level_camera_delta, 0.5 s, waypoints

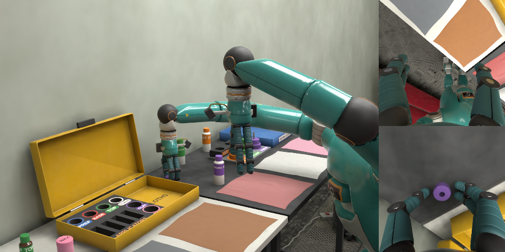R -87 580 1557, -1 100 0, 38 0 -93, 48, tips 0 -33 146, 12 32 146, -12 32 146. L 111 350 1061, 0 100 0, -9 0 100, 126, tips 0 75 145, 12 -74 147, -12 -74 147. Base. Camera 597, -1 24 97, 100 3 0

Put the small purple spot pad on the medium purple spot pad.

R500500500500500500481t500511498i500491499m500491499 L500500500 B500500500
